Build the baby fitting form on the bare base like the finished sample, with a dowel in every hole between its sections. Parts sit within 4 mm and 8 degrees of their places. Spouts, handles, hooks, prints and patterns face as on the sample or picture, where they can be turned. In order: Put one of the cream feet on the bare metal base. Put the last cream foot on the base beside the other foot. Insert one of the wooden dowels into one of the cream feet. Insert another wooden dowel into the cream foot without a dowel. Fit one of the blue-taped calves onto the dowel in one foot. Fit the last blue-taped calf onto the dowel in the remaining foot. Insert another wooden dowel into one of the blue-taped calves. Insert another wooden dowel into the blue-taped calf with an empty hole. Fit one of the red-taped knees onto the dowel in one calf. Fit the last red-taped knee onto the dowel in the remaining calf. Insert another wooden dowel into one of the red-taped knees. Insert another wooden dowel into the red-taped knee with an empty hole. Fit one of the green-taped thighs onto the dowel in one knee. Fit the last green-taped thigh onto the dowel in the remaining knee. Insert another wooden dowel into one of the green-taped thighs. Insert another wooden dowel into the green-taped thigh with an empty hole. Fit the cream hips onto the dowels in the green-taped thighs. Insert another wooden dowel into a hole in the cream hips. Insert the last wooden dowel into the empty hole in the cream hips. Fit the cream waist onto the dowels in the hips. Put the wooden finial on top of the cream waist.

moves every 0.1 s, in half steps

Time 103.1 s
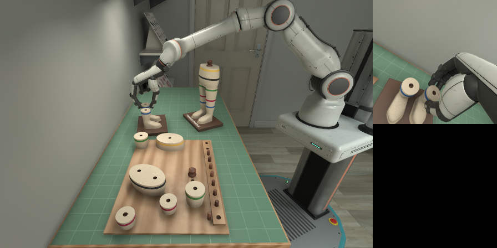C530 R451593471495600498400495505035t521537676i534593678m509594678r486561579l469559572e583497457

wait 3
R502498500
hold
hold
Rt502516497i498492498
hold
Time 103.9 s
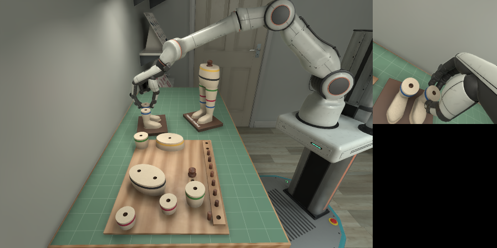C530 R451593471495600498400495505035t521537676i534593678m509594678r486561579l469559572e583497457

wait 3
Rt501513498i499493499m500493498
R504500498t500505499i500498499m500497499
Rt500499500i500501500m500501500r501500500l499500500
R504500498t500499500i500501500m500501500
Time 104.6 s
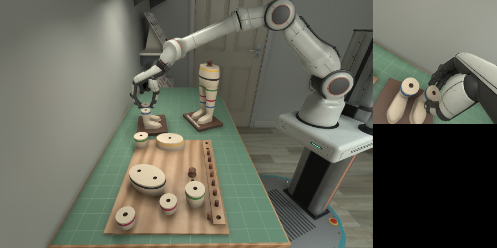C530 R451593471495600498400495505038t521536676i534594678m509595678r486561579l468559572e584496457

R504498498t500498500i500502500m500502500
R504494498t500498500i500502500m500502500r499500500l501500500
R502490500t500495500i500506500m500506500r499499501l501499501
R502482500t500492500i499510500m500511499r499500505l501500504
